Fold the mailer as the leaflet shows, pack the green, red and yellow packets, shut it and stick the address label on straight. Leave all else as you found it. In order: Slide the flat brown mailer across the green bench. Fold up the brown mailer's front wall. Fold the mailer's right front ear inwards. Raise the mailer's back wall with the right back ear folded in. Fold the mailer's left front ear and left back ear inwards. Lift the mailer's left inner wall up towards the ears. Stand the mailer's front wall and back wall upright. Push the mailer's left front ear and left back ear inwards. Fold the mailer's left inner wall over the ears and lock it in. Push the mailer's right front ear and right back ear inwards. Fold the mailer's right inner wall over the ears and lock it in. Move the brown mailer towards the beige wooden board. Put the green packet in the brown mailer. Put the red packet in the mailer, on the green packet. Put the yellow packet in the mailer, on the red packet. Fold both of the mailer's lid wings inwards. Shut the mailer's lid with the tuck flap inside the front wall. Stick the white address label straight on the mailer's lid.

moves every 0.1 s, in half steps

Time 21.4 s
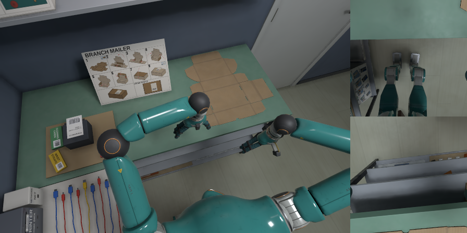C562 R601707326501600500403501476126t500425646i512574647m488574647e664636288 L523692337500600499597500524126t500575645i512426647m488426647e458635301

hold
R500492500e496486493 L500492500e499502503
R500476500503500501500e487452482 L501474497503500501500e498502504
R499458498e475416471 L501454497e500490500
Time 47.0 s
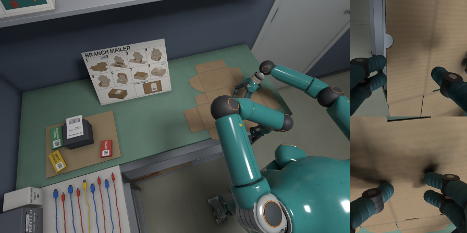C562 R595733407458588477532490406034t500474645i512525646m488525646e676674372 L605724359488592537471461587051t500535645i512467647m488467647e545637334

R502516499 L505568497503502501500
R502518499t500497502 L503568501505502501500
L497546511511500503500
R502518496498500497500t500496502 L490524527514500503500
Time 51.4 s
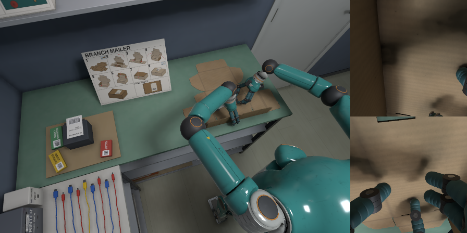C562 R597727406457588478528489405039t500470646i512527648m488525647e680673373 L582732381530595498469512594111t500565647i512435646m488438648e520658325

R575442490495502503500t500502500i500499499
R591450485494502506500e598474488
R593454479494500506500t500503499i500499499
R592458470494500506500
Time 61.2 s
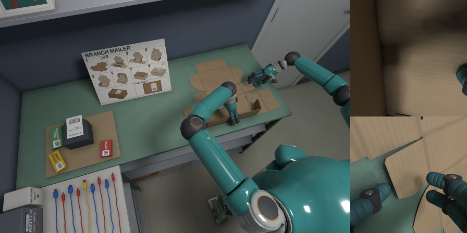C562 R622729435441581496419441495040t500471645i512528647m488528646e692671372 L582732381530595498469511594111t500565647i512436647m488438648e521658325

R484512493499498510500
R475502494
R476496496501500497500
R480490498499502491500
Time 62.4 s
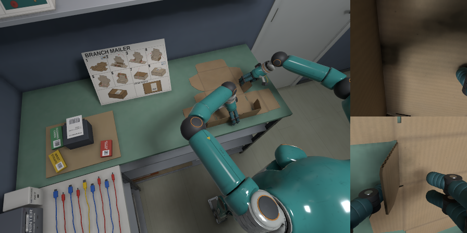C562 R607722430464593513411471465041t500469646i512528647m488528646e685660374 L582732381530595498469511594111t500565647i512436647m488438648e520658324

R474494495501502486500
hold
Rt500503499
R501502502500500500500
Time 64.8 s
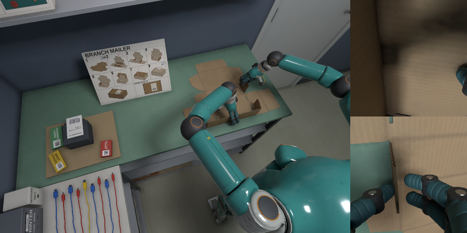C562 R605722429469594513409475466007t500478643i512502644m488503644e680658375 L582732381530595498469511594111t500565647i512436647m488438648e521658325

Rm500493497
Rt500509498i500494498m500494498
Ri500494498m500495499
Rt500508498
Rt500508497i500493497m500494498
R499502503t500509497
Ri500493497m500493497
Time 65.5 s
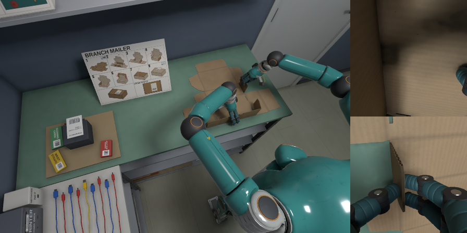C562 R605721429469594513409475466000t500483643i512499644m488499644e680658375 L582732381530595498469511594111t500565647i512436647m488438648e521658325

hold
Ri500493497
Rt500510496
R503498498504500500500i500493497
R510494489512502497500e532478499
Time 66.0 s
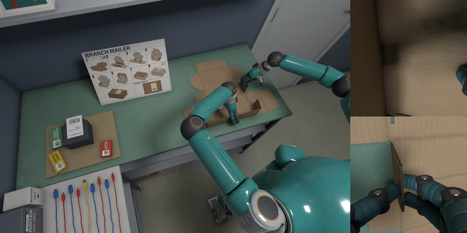C562 R605721429469594516409476466000t500482643i512498644m488498644e681658375 L582732381530595498469511594111t500565647i512436647m488438648e521658325

R517488478519502500500e552470497
R524486467523500503500
R524488458524500504500
R520492453523500507500
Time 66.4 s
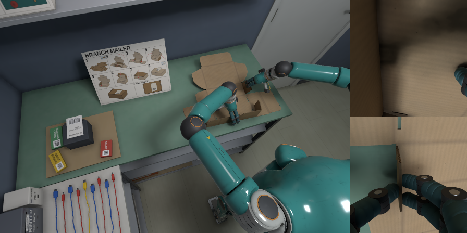C562 R610719421467589532409480463000t500482644i512499645m488498644e694652373 L582732381530595498470511595108t500563647i512436647m488438648e520658325

R516500449524500509500i500491496m500494498
R512508451524500509500 Lt500498500i500505501m500503500
R510514454519500505500
R511520463511500503500t500511496i500490494 Lt500500499i500503500m500501499
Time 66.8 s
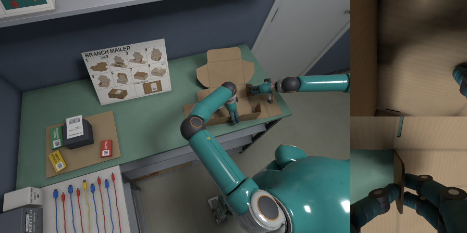C562 R613719412463581546411482459000t500483643i512499646m488497644e704652370 L582732381531595498470511595104t500561647i512438647m488440648e520658324

R504516484 Lt500502499m500499499
R496506512489500497500 Li500501500m500498500
R487498536480500494500 Lt500503500i500500501m500498500
R482494548477500493500e454480513 Lm500498500
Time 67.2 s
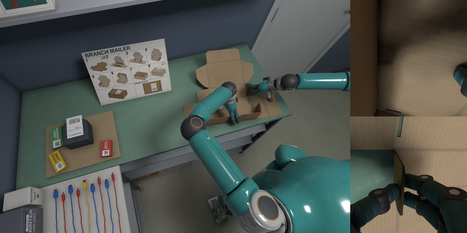C562 R612719416465585540410480461000t500483643i512499645m488497645e703652371 L583732381531595498470511595107t500561646i512437647m488438647e520658325

R484494540482500494500 Lt500503500
R492494521492498498500 Lt500503500i500501500
hold
R502492503 Lt500501500
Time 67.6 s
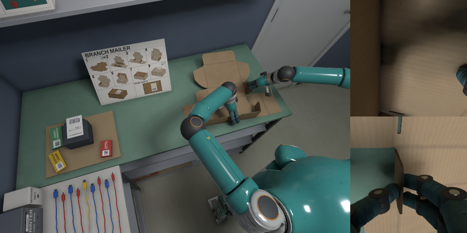C562 R610718419466587534410480462000t500482644i512499645m488497645e698650372 L582732381530595498469511595111t500565646i512437647m488437647e520658325

Lm500499500
hold
R498500501 Li500501500
R498502501t500506498i500494497m500497498
Rt500499500i500499500m500499500
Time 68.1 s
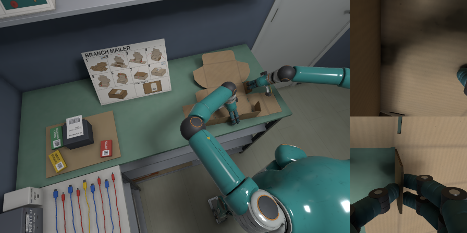C562 R610718419466587534410480462000t500482644i512499645m488497645e698650372 L582732381530595499470511595112t500565646i512437646m488436647e520658324

Rt500499500i500502500m500502500
Rt500498500i500503500m500503500
Rt500497500i500504500m500505500
Rt500492500i500513500m500513501
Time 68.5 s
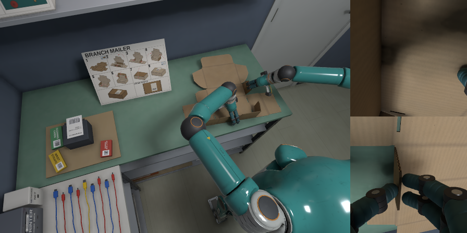C562 R610718419465587535410480462005t500479644i512502645m488500645e698650372 L582732381530595498469511595112t500566645i512437646m488436647e521658325

Rt500480501i500524501m500527502
Rt500477500i500526501m500526501
Rt500479500m500519501
Rt500492500
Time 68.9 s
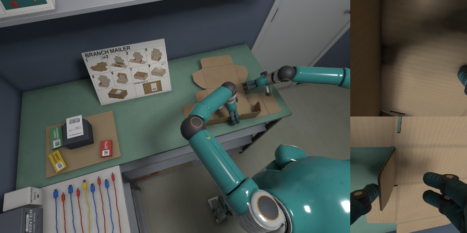C562 R610718419466587534410480462054t500455645i512527646m488526646e698650372 L582732381530595498469511595113t500566645i512437646m488436647e521658324

Rt500502500m500504500
Rt500506500m500502500
Rt500506500
hold
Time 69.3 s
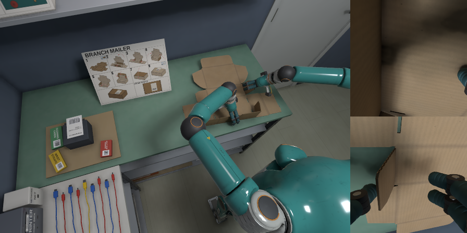C562 R610718419466587534410480462056t500457645i512530646m488530647e698650372 L582732381530595498469511595113t500566645i512437646m488436647e521658324

Rt500503501
Rt500503501
hold
R499500503
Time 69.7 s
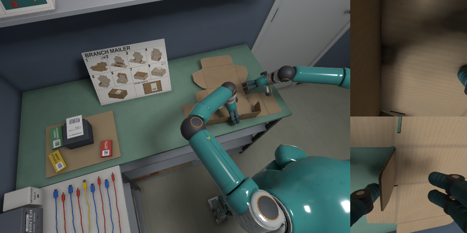C562 R610718419466587534410480462053t500460646i512530646m488530647e698650372 L582732381530595498469511595113t500566645i512437646m488436647e521658324

hold
Rt500500499
hold
Rt500499500
Rt500499500
Rt500499500
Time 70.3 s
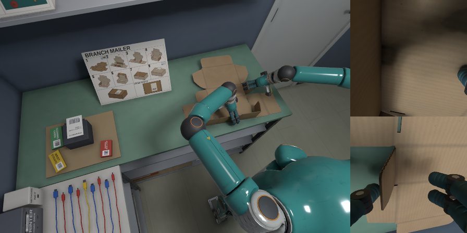C562 R610718419466587534410480462054t500459646i512530646m488530647e698650372 L582732381530595498469511595113t500566645i512437646m488436647e521658324

hold
hold
hold
hold
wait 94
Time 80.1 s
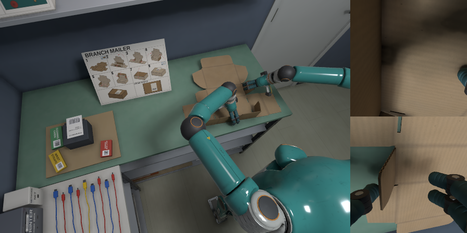C562 R610718419466587534410480462055t500459645i512530646m488530647e698650372 L582732381530595498469511595113t500566645i512436646m488436647e521658324

R512498521474522523500
R524496539448544545500
R533496550437552554500
R528500551441548557500
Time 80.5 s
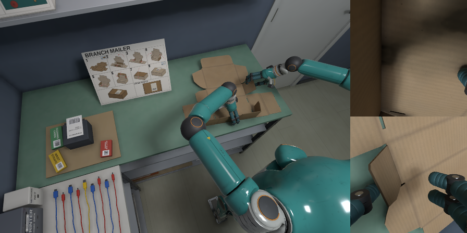C562 R615717427446583516416445503055t500459645i512530646m488530647e703656371 L582732381530595498469511595113t500566645i512436646m488436647e521658324

R520518560466536560500
R511540565497524558500t500502500
R505552555511514545500t500504500
R496550544511508533500t500506500
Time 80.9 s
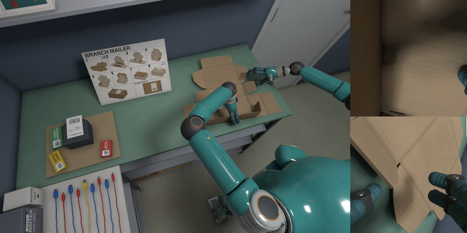C562 R617724439422559522444419517052t500461645i512530646m488530647e706675367 L582733381530595498469511595113t500566645i512436646m488436647e520658324

R480534540507504519500t500507500
R466518537t500506500
R450504518
R441502496e468490512
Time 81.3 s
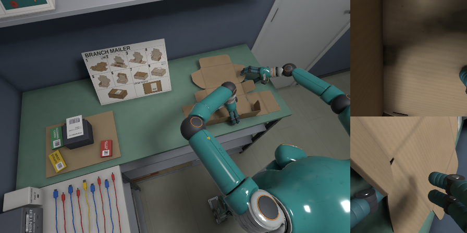C562 R609727444419554524448416516047t500466645i512530646m488530647e696683368 L582733381530595498469511594115t500568645i512436646m488436647e521658325

R446500472t500502500e494488506
R458500458500498500500t500503500
R477500451499488498500
R491498454500476500500
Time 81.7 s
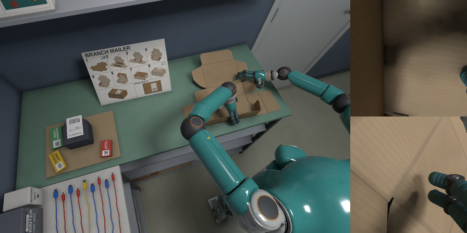C562 R601727435419555520447416512046t500467646i512530646m488530647e697681368 L582733381530595498469511594115t500568645i512436646m488436647e521658325

R496498470500482500500t500503500
R497502488498492501500
hold
Rt500504499
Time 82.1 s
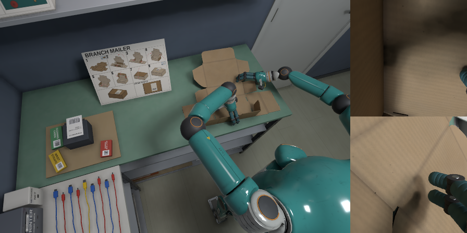C562 R602727433417554515447416509046t500467646i512530646m488530647e697682368 L582733381530595499469511594115t500568645i512436646m488436647e520658324

R495498496502498499500
R493492488513480499500t500504499 L500518496
R489484478526462501500 L500520496
R492482475533458504500 L500522496
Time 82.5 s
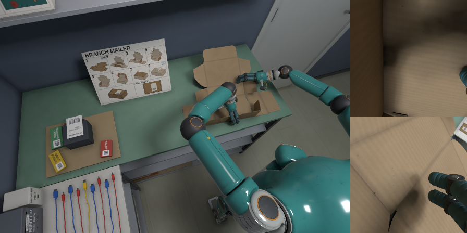C562 R601725430415553507447416488047t500466645i512530646m488530647e696683368 L582733381530595499469511594115t500568645i512436646m488436647e520658324

R496480474535460504500t500505499
R501482474535464504500
R502482473535464504500t500507499e511500498
R505484474535466507500e512500497
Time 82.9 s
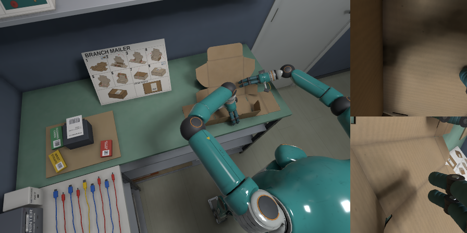C562 R602722424413550497457423453048t500466645i512530646m488530647e698685367 L582733381530595499469511595115t500568645i512436646m488436647e520658324

R505486474535466507500t500508499e510506494
R507488473536466509500t500509499e509510492
R510490473536466509500
R511494475536466509500t500509499
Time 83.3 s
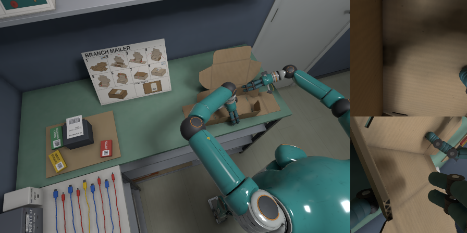C562 R604720418412546488477437426046t500467646i512530646m488530647e700687365 L582733381530595499469511595115t500568645i512436646m488436647e520658324

R511498475537468511500
R512502474537468511500
R512504477534470510500
R508502486520480506500
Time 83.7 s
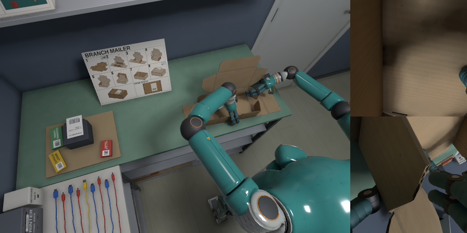C562 R607721413412544481498457410044t500469646i512530646m488530647e701690363 L582733381530595499469511595114t500568645i512436646m488436647e520658324

R503502493507492503500
hold
hold
R500500500
R501500497t500502499i500504500m500504500
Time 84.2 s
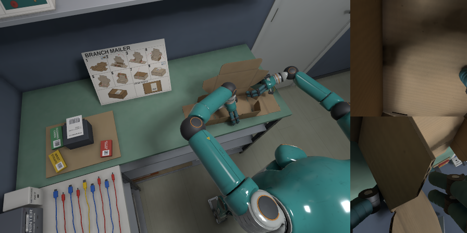C562 R607721413412544480500458409044t500469646i512530646m488530647e701691363 L582733381530595499469511595114t500568645i512436646m488436647e520658324

R505500490502496499500t500492499i500512500m500512500
R512500481502492496500t500481500i500520500m500520500
R513500476504490495500t500470499i500525500m500525500
R513498476504488495500t500465497i500527500m500527500
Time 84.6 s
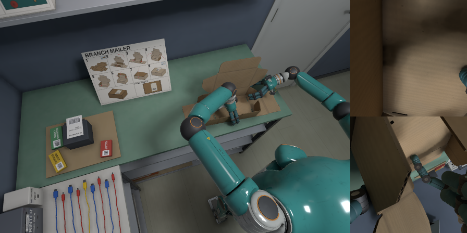C562 R608720409414545477504460408084t500448646i512549647m488549647e703690363 L582733381530595499469511595114t500568645i512436646m488436647e520658324

R512496477506486494500t500464492i500522500m500523500
R510494478505484492500t500472488i500526493m500527493e510480505
R510498478509484495500t500477485i500527487m500527487
R509502476513482499500t500479479i500530483m500529483
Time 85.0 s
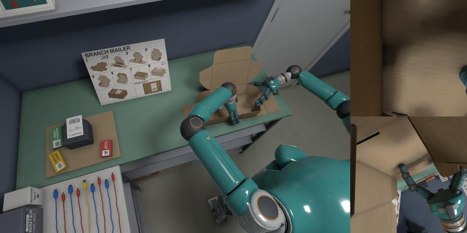C562 R611719404419550470512465407126t500406633i512581642m488582642e706687363 L582733381530595499469510595115t500568645i512436646m488436647e520658324

R511514475520478506500t500484483
R513524476528472511500t500486483i500511492m500511492
R513534478536474513500
R510538482537480515500
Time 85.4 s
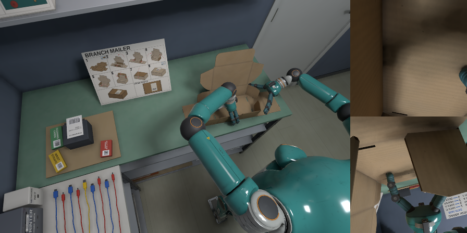C562 R614724399421552467531486406126t500400626i512602629m488602629e708691361 L582733381530595499469511595114t500568645i512436646m488436647e520658324

R502530487526494512500
R492516491513508506500t500488488
R485508495505518501500
R482504497500520500500t500488488e520498490
